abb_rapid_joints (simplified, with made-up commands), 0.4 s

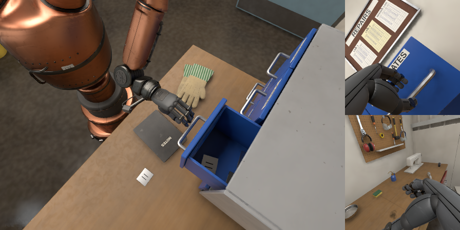R joints -8 26 -7 128 -12 -33 56, 540 -85 478, 41 72 -55, 86 -51 -2, 81, tips 13 -10 103, 18 89 104, 3 90 105, -11 90 102. L joints 52 61 24 112 0 -92 -36, 511 455 302, 54 53 -65, -47 -46 -76, 30, tips 13 -18 104, 18 -61 105, 3 -61 105, -10 -62 102. Torso joints 410. Camera 699 405 793, -40 5 -92, 14 99 -1
T_ROB_R: MoveAbsJ [-7.9,26.1,-7.3,127.7,-11.7,-33.2,56.2], v10, fine, tool0;
T_ROB_R: g_MoveTo 80.6;
T_ROB_R: Set_thumb [12.5,-10.3,103.3];
T_ROB_R: Set_index [17.8,89.0,104.3];
T_ROB_R: Set_middle [3.3,89.6,105.3];
T_ROB_R: Set_ring [-10.6,89.9,102.2];
T_ROB_L: MoveAbsJ [52.4,61.0,23.9,112.0,-0.2,-91.6,-35.6], v10, fine, tool0;
T_ROB_L: g_MoveTo 30.3;
T_ROB_L: Set_thumb [12.8,-18.0,104.1];
T_ROB_L: Set_index [17.6,-60.8,105.4];
T_ROB_L: Set_middle [3.5,-61.1,105.0];
T_ROB_L: Set_ring [-10.5,-61.7,102.3];
Set_torso [409.8];

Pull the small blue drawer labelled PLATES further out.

T_ROB_R: MoveAbsJ [-7.9,26.2,-7.3,127.7,-11.7,-33.2,56.2], v10, fine, tool0;
T_ROB_L: MoveAbsJ [52.0,64.4,23.3,103.6,-1.5,-86.6,-35.1], v100, fine, tool0;
T_ROB_L: g_MoveTo 30.5;
T_ROB_L: Set_thumb [12.9,-17.7,104.1];
T_ROB_L: Set_index [17.6,-61.6,105.5];
T_ROB_L: Set_middle [3.4,-61.5,105.4];
T_ROB_L: Set_ring [-10.5,-61.1,102.3];
